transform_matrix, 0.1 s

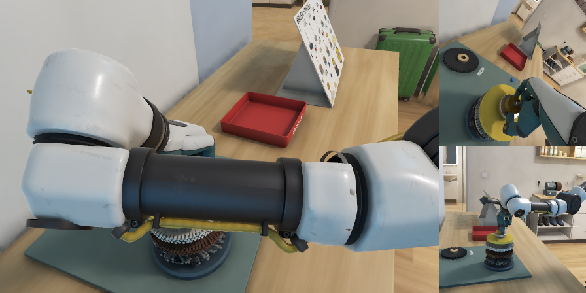R 569 -354 948, 0 0 -100, -45 -89 0, 20, tips 16 22 106, 17 70 107, 6 44 72, -10 40 64, -21 39 58. Base. Camera 484 -57 1250, 6 -78 -62, -100 -2 -6
matrix: 0.891 -0.454 -0.003 0.569 -0.454 -0.891 -0.002 -0.354 -0.002 0.003 -1.000 0.948; gripper: 0.020; thumb: 0.016 0.022 0.106; index: 0.017 0.070 0.107; middle: 0.006 0.044 0.072; ring: -0.010 0.040 0.064; little: -0.021 0.039 0.058
base: 0.000 0.000 0.000

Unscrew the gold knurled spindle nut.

matrix: 0.991 -0.131 0.003 0.570 -0.131 -0.991 0.004 -0.355 0.003 -0.004 -1.000 0.948; gripper: 0.005; thumb: 0.017 0.029 0.105; index: 0.018 0.061 0.104; middle: 0.006 0.043 0.070; ring: -0.010 0.040 0.061; little: -0.021 0.039 0.056
